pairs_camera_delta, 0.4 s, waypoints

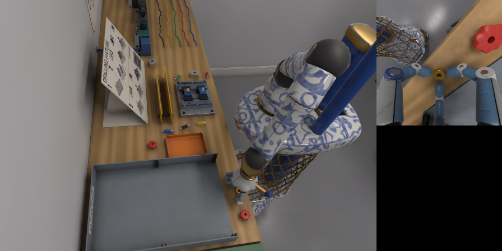R 189 247 977, -7 60 80, -94 23 -26, 34, tips 0 -25 133, 21 12 133, -21 13 133. Base. Camera 910, 7 -60 -79

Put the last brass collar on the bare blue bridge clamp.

position x=+0 y=+4 z=+5 rotation rx=-0.3 ry=+0.1 rz=-0.1 grip=-2 thumb thumb_x=+0 thumb_y=+2 thumb_z=+0 index index_x=-1 index_y=+0 index_z=+0 middle middle_x=+2 middle_y=-1 middle_z=+0
